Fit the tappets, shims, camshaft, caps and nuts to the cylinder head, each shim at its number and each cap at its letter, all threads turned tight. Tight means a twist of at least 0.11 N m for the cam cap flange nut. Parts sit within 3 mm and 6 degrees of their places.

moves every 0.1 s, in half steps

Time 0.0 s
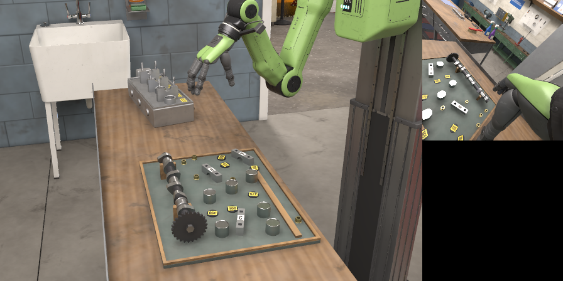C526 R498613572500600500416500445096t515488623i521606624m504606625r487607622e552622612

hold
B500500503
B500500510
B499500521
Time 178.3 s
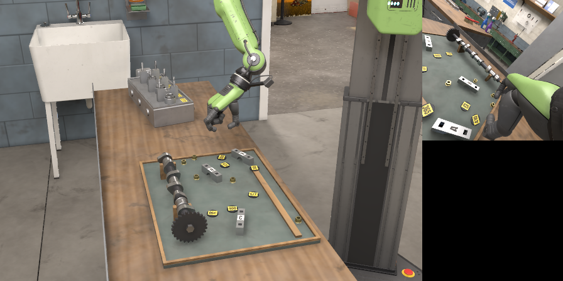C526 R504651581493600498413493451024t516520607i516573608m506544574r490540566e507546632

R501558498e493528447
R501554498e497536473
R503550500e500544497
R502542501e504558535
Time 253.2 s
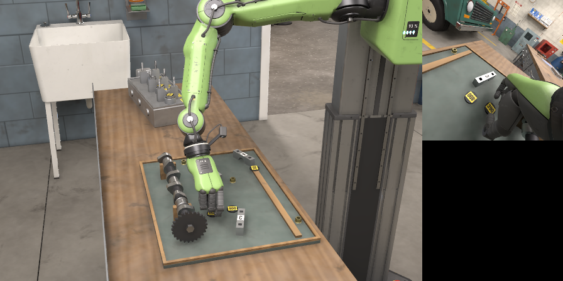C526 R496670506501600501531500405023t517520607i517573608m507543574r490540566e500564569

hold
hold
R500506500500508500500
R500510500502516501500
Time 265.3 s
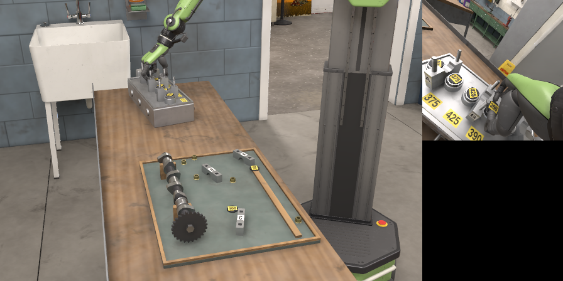C526 R444650698504600500412504452014t517527607i517565608m507545563r490543556e511549725

hold
hold
hold
R497500500500500503500
R497502500499502504500
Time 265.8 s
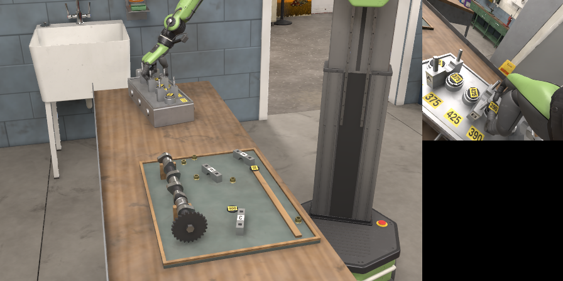C526 R444650698503600501413503452014t517527607i517565608m507545563r490543556e511549725

R498504499499502504500
R500504500500502503500
R500502500500502503500
R501502498500502503500
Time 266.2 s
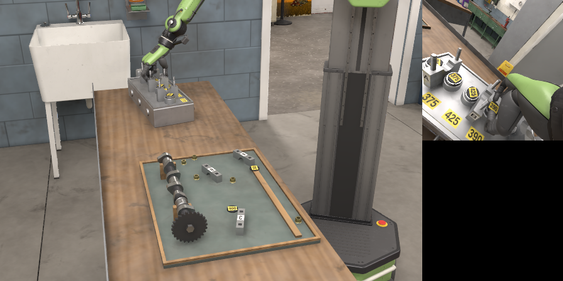C526 R444651698501600500412501453014t517527607i517565608m507545563r490543556e512550726

hold
Rt499504498i501494498
Rt500501499i501498499
Rt500499500i500501500
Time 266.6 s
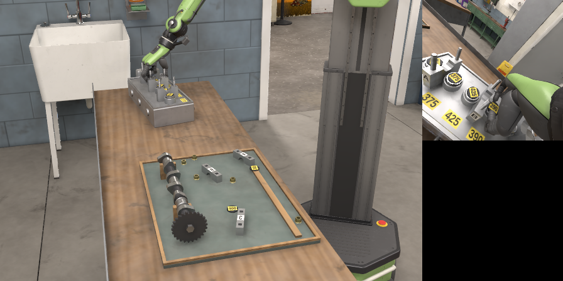C526 R444651698500600501411500453014t516527607i517565609m507545563r490543556e512550726

Rt500497500i500502500
Rt500496500i499504500
Rt500495500i499506500m500499503r500499502
Rt500498499i499505499m500499506r500499505
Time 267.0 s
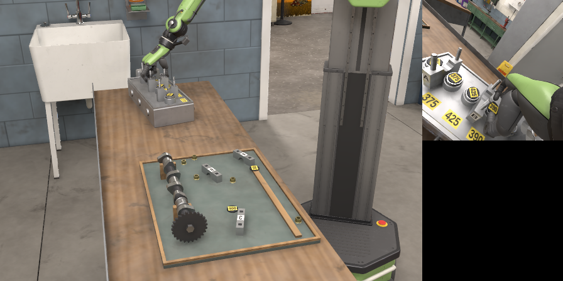C526 R444651698500600500412500453019t517523607i517569608m507544563r490542556e512550726

Rr500498507
Rm500500506r500498506
Rm500500506r500499505
hold
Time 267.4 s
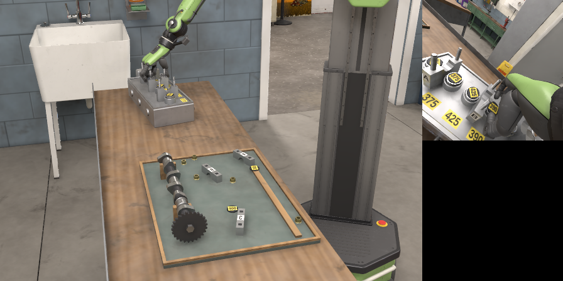C526 R444651698500600500412500453021t517522606i517572608m507543570r490540563e512550726

Rr500500502
hold
hold
R500490500e502492504
R500474500e502476504
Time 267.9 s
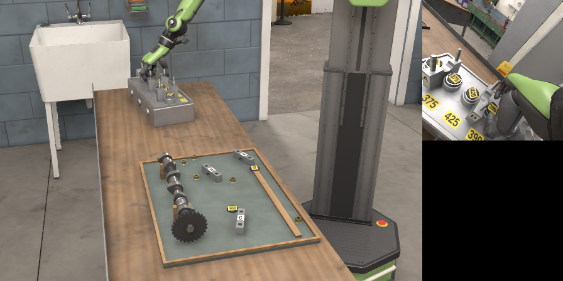C526 R443650698500600500412500453021t517522606i517572608m507543574r490540566e512549726

R502456501e500460500
R503446500e498452496
R503442500e498448493
R504446501e498452496
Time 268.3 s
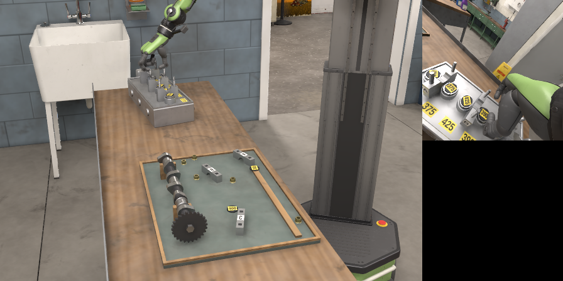C526 R443640697501600501412501453021t517522606i517572608m507543574r490540566e511540725

R504452501e502456501
R506466502e505466510
R504482501e503484508
hold
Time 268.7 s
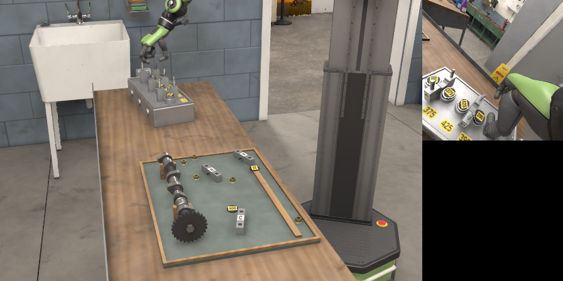C526 R444633698500600500412500453021t517522606i517572608m507543574r490540566e512532726

hold
R498500499
hold
hold
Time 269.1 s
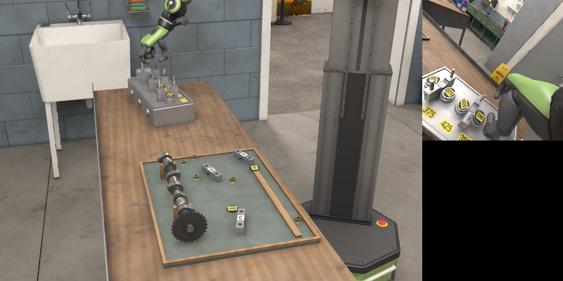C526 R444633698500600501412500453021t517522606i517572608m507543574r490540566e512532726

B502500507
B507500519
B512500534
R499500492500500500500 B516501547
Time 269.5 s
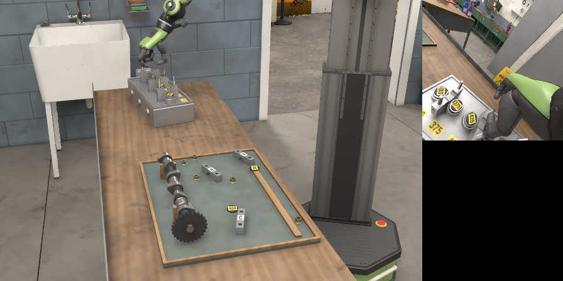C526 R444633682500600500415500448021t517522606i517572608m507543574r490540566e510532718

R502500489 B520501558
B523501567
R503498497 B525502572
B526502577
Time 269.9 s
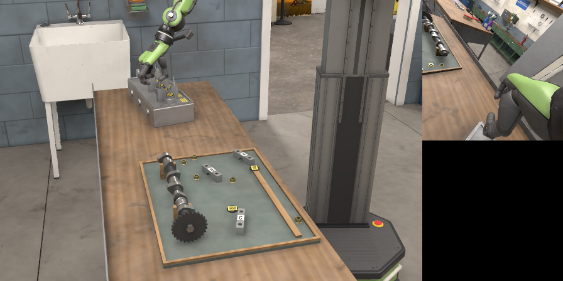C526 R451633633500600500427500432021t517522606i517572608m507543574r490540566e509532684

B527502577
B526502575
B525502571
B522502563
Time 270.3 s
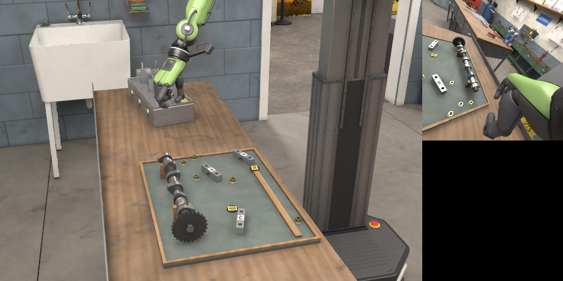C526 R467634589500600500441500419021t517522606i517572608m507543574r490540566e515532645

B519501553
B515501542
R498498506 B511501530
B506501516
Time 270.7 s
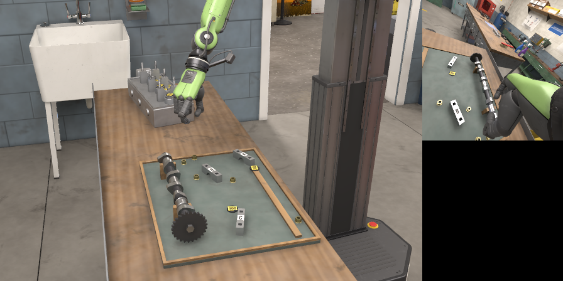C526 R484633559500600501453500412021t517522606i517572608m507543574r490540566e523532623

R496500507
hold
hold
hold
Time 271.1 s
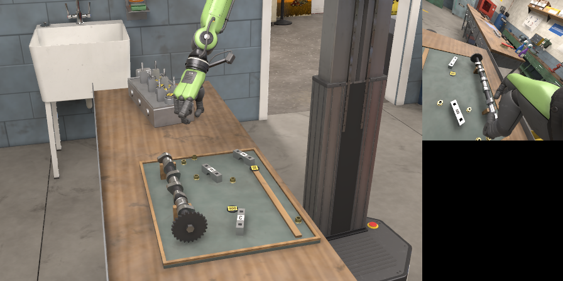C526 R483633561500600500453500412021t517522606i517572608m507543574r490540566e523532622

hold
hold
hold
hold
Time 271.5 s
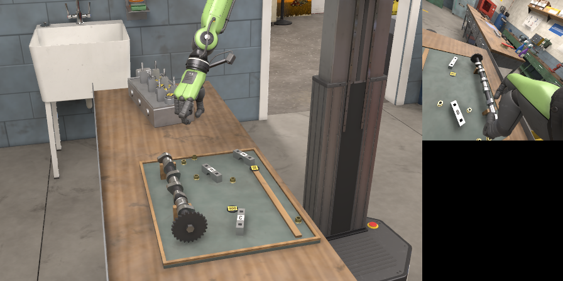C526 R483633560500600500453500412021t517522606i517572608m507543574r490540566e523532622

R535512490497506503500t500498500i500501500 B500500500
R572522478495512506500
R593520477495514509500i500501500
R597514486495514509500
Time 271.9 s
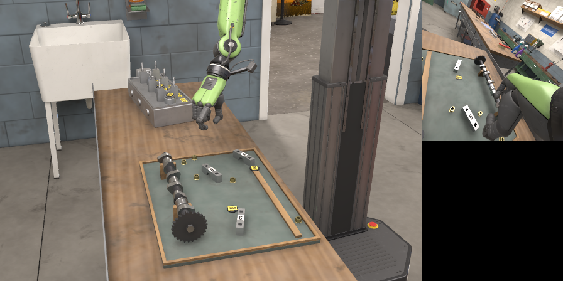C526 R495637557496600498447496415023t517520606i517573608m507543574r490540566e524531619

R596508498493514508500
R594500507492514506500
R592492513492514506500
R587486519492512506500
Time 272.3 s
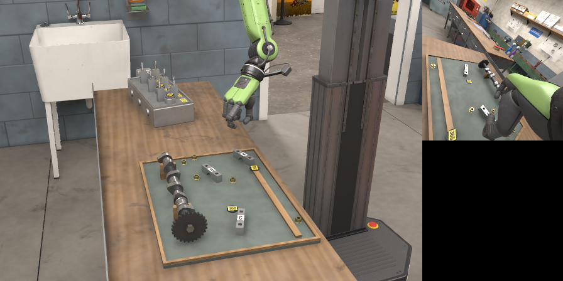C526 R517637558490599492438488422023t517520606i517573608m507543574r490540566e525528614

R572484520492508506500
R551484517495506503500
R525492511e500500500
R507498504e501498496
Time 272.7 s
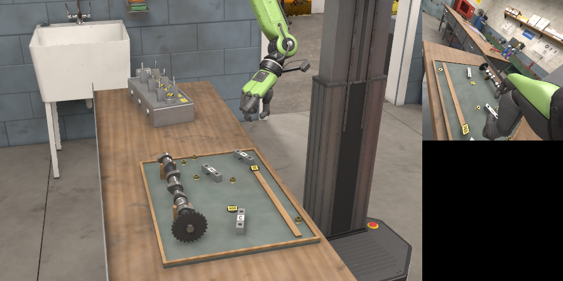C526 R526634561487599489436483425023t517520606i517573608m507543574r490540566e525528615

R501502498500500500500e500502500
hold
hold
hold
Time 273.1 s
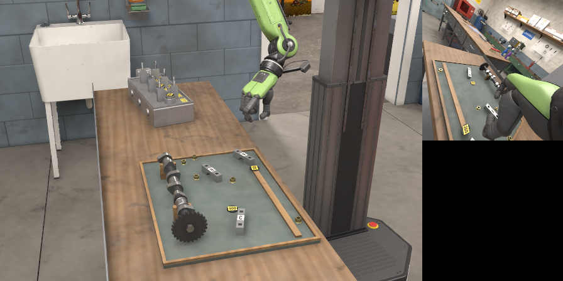C526 R526634560487599489436483425023t517520606i517573608m507543574r490540566e525528615

hold
R500502500e500502500
R500514500e500514500
R500528500e500528500
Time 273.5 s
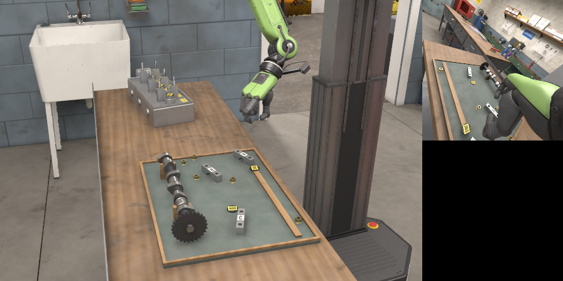C526 R526636561487599489436483425023t517520606i517573608m507543574r490540566e525529615

R500542500e493552523
R500554500e483594569
R500556500e487602570
R503548500e495572533
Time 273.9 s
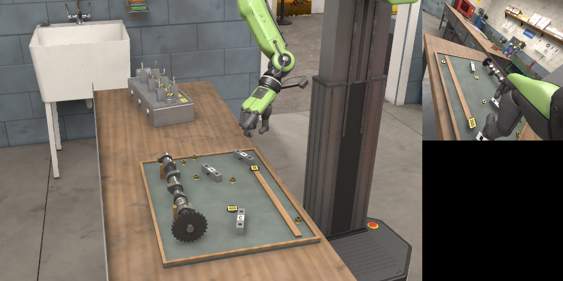C526 R526647561487599489436483425023t517520606i517573608m507543574r490540566e523545625

R503544497e500554513
R504542495e500544500
R500542497e500542500
R500538500e501534493
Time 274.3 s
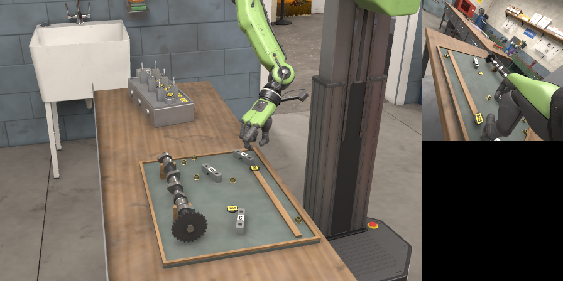C526 R526656560487599489436483425023t517520606i517573608m507543574r490540566e523556626

R499540502e500538497
R500540500e500536494
R501536498e505514467
R503526500e519474413
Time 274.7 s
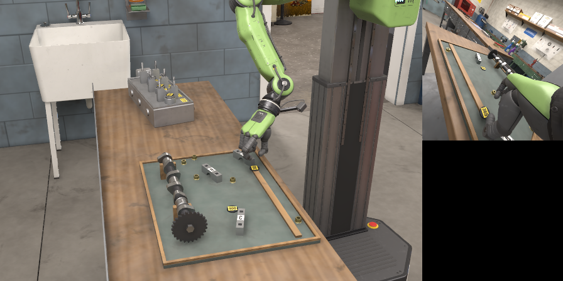C526 R526664561487599489436483425023t517520606i517573608m507543574r490540566e523562623

hold
hold
hold
hold
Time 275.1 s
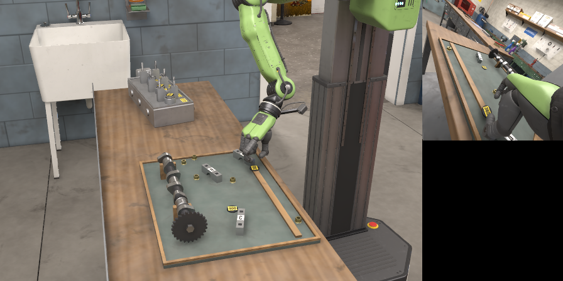C526 R526665560487599489436483425023t517520606i517573608m507543574r490540566e525558614

R499500502
hold
R498504496501498498500
R497508497504496495500
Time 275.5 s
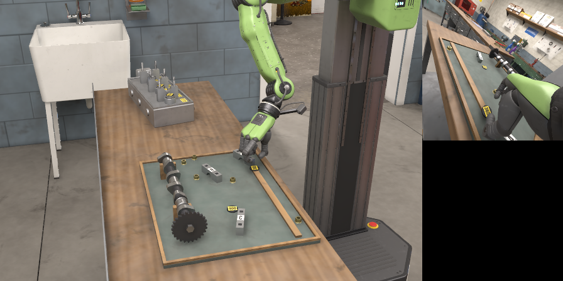C526 R526666560488599490436485424023t517520606i517573608m507543574r490540566e525559615

R497516497508490491500
R500522497512486489500
R500522497512482489500
R498518499512480489500
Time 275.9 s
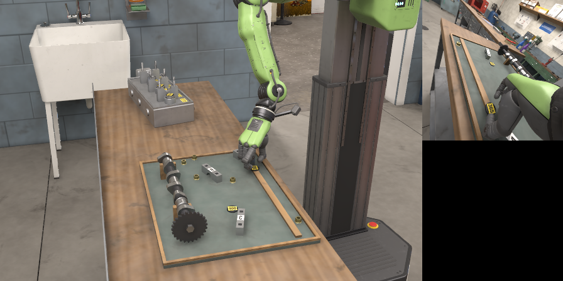C526 R526669560495600496443494418023t517520606i517573608m507543574r490540566e526558613

R497516500509476492500
R500512500504474495500
R503508500501482498500
hold
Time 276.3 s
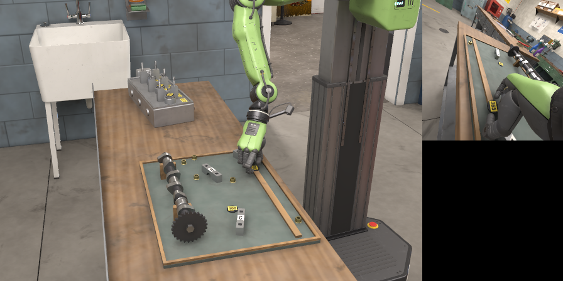C526 R526672560500600500457500410023t517520606i517573608m507543574r490540566e524562620

hold
hold
Rt500505500i500495500
R499500502
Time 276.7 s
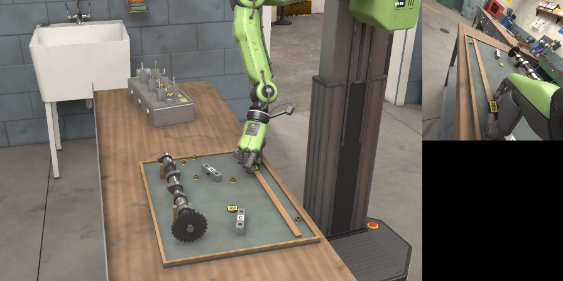C526 R526672560500600500457500410020t517522606i517571608m507543574r490540566e524562620

Ri501495500
Rt501503500i501495500
Ri501495500
Ri499500500
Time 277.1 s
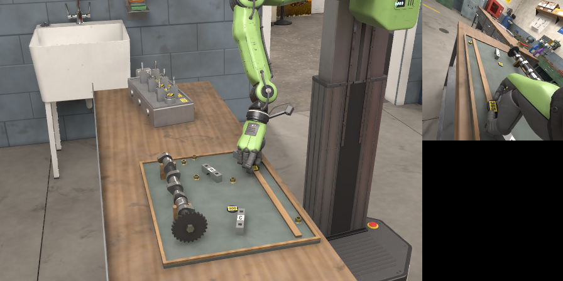C526 R526672560499600500457500410015t517526606i517567608m507543574r490540566e524562620

Rt500502500i500501499
Rt500503500
Rt500504500
Rt500504500
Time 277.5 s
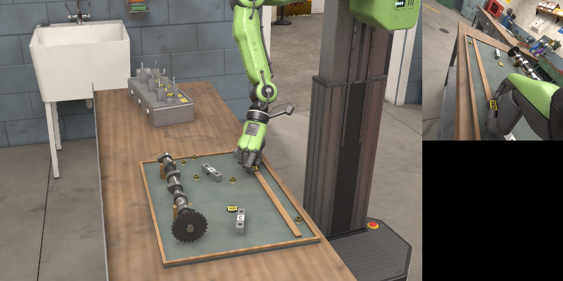C526 R526672560500600500457500410012t517529606i517569607m507543574r490540566e524562620

hold
Rt500499499i500498499
Rt500501499i500495499m500500498r500501498
Rt500504498i501493498m500500497r500500497
